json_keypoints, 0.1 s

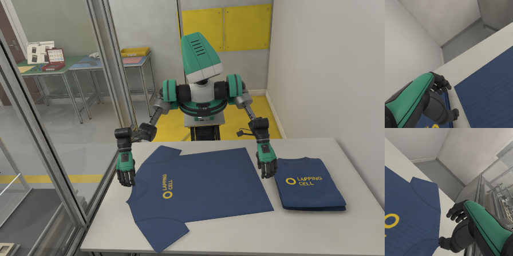R 680 -363 158, 0 1 -100, 100 7 0, 49, tips 15 15 125, 21 79 125, 4 80 125, -12 80 122, -27 82 109. L 680 241 149, -1 -1 -100, -100 -8 1, 49, tips 15 -15 124, 21 -79 125, 4 -79 125, -12 -80 122, -27 -82 109. Base. Camera 1578 -23 977, -85 -4 -53, 1 100 -8
{"right": {"points": [680.1, -364.5, 278.0, 644.9, -365.8, 158.2, 714.3, -361.0, 157.9], "thumb": [15.2, 14.7, 124.6], "index": [20.8, 78.8, 125.2], "middle": [4.2, 79.6, 125.1], "ring": [-12.2, 79.9, 121.6], "little": [-27.1, 81.9, 109.2]}, "left": {"points": [681.2, 241.8, 269.4, 645.7, 238.2, 149.7, 714.5, 243.8, 149.0], "thumb": [15.2, -14.8, 124.4], "index": [20.8, -79.0, 125.2], "middle": [4.2, -78.9, 125.1], "ring": [-12.2, -79.7, 121.5], "little": [-27.5, -81.7, 109.5]}, "base": [0.0, 0.0, 0.000]}

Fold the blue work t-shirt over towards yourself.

{"right": {"points": [680.5, -365.1, 256.3, 645.0, -366.3, 136.5, 714.5, -361.5, 136.1], "thumb": [15.3, 14.5, 124.7], "index": [20.7, 79.0, 125.2], "middle": [4.2, 79.7, 125.0], "ring": [-12.3, 79.4, 121.6]}, "left": {"points": [681.7, 241.8, 248.0, 646.0, 238.2, 128.4, 715.0, 243.8, 127.7], "thumb": [15.4, -15.1, 124.8], "index": [20.7, -78.9, 125.2], "middle": [4.2, -78.5, 125.3], "ring": [-12.2, -79.5, 121.5], "little": [-27.4, -81.6, 109.5]}, "base": [0.2, 0.2, 0.000]}
